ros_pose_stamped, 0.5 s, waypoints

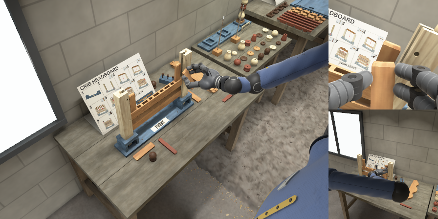R 753 -475 1020, 94 -8 -32, 2 -96 29, 29, tips 0 -26 176, 15 25 178, -15 25 177. Base. Camera 198 408 1889, 42 -53 -74, -78 -63 1
pose: {position: {x: 0.7532, y: -0.4745, z: 1.0196}, orientation: {x: 0.807, y: 0.093, z: 0.572, w: 0.116}}
gripper: {position: 0.0287}
thumb: {thumb_x: 0.0000, thumb_y: -0.0261, thumb_z: 0.1760}
index: {index_x: 0.0152, index_y: 0.0249, index_z: 0.1777}
middle: {middle_x: -0.0152, middle_y: 0.0253, middle_z: 0.1775}
base: {forward: 0.0000, left: 0.0000, turn_left: 0.000}

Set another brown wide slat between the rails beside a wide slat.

pose: {position: {x: 0.8138, y: -0.4076, z: 1.0681}, orientation: {x: 0.713, y: -0.030, z: 0.699, w: 0.046}}
gripper: {position: 0.0140}
thumb: {thumb_x: 0.0000, thumb_y: -0.0130, thumb_z: 0.1717}
index: {index_x: 0.0152, index_y: 0.0148, index_z: 0.1747}
middle: {middle_x: -0.0152, middle_y: 0.0161, middle_z: 0.1748}
base: {forward: 0.0004, left: -0.0006, turn_left: -0.001}
